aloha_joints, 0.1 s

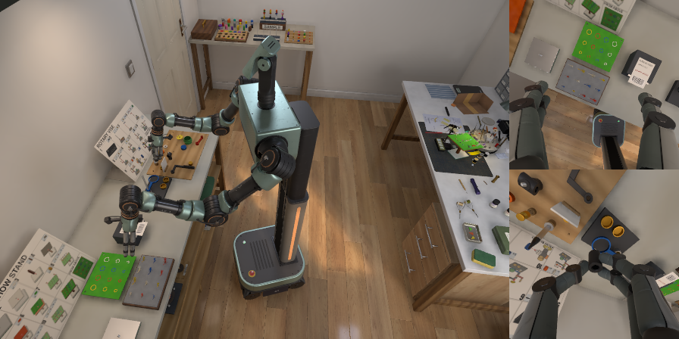R joints 20 20 93 27 -96 -106, 573 -320 187, 28 13 -95, -33 94 3, 11, tips 0 -15 145, 12 15 146, -12 12 146. L joints 44 0 84 0 -110 90, 655 237 324, 29 0 -96, 0 -100 0, 126, tips 0 75 145, 12 -74 147, -12 -74 147. Torso joints 891. Base. Camera 324 923 1384, -16 -64 -75, -97 24 0
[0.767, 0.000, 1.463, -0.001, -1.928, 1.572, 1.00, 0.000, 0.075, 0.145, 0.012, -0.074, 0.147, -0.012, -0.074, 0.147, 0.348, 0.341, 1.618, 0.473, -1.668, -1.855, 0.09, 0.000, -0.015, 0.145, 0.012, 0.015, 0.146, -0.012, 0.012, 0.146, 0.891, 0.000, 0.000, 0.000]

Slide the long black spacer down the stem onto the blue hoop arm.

[0.766, 0.000, 1.465, 0.000, -1.929, 1.572, 1.00, 0.000, 0.075, 0.145, 0.012, -0.074, 0.147, -0.012, -0.074, 0.147, 0.459, 0.189, 1.569, 0.321, -1.735, -1.863, 0.00, 0.000, -0.008, 0.142, 0.012, 0.008, 0.143, -0.012, 0.008, 0.145, 0.891, 0.000, 0.000, 0.000]
